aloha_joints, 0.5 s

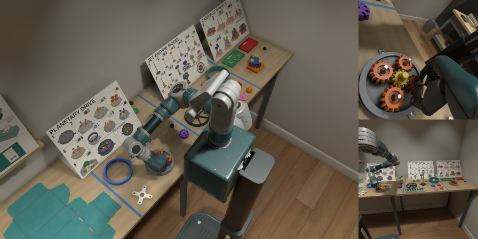R joints 65 18 -103 92 93 -96 -131, 341 -25 33, 0 0 -100, -88 -48 0, 6, tips 17 32 106, 18 62 107, 7 44 71, -10 40 65, -21 39 57. Torso joints 826. Base. Camera -150 525 1351, 34 -51 -79, -83 -56 0
[1.140, 0.322, -1.790, 1.614, 1.623, -1.681, -2.289, 0.06, 0.017, 0.032, 0.106, 0.018, 0.062, 0.107, 0.007, 0.044, 0.071, -0.010, 0.040, 0.065, -0.021, 0.039, 0.057, 0.826, 0.000, 0.000, 0.000]

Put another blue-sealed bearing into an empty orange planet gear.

[1.218, 0.419, -1.708, 1.623, 1.718, -1.741, -2.279, 0.20, 0.017, 0.023, 0.107, 0.017, 0.071, 0.108, 0.006, 0.044, 0.074, -0.010, 0.040, 0.066, -0.021, 0.039, 0.059, 0.827, 0.000, 0.000, 0.000]
